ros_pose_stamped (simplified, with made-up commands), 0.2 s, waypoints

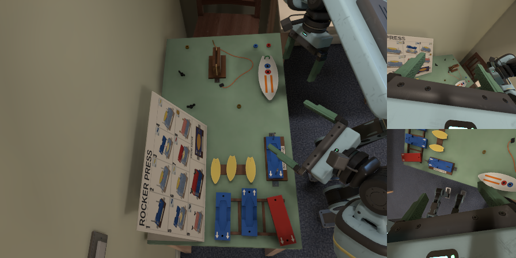R 330 -167 315, 23 30 -92, 35 -91 -21, 110. L 440 98 478, 58 -79 -22, -74 -62 28, 110. Base. Camera 603 367 1093, 7 -44 -90, -99 10 -12
right_pose: {position: {x: 0.3301, y: -0.1670, z: 0.3154}, orientation: {x: -0.968, y: -0.159, z: -0.143, w: 0.133}}
right_gripper: {position: 0.1100}
left_pose: {position: {x: 0.4402, y: 0.0981, z: 0.4776}, orientation: {x: 0.741, y: -0.249, z: 0.509, w: 0.360}}
left_gripper: {position: 0.1100}
base: {forward: 0.0000, left: 0.0000, turn_left: 0.000}

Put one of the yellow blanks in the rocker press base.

right_pose: {position: {x: 0.3302, y: -0.1654, z: 0.3156}, orientation: {x: -0.968, y: -0.159, z: -0.143, w: 0.133}}
left_pose: {position: {x: 0.4404, y: 0.0998, z: 0.4775}, orientation: {x: 0.741, y: -0.248, z: 0.509, w: 0.360}}
base: {forward: 0.0006, left: -0.0224, turn_left: 0.037}
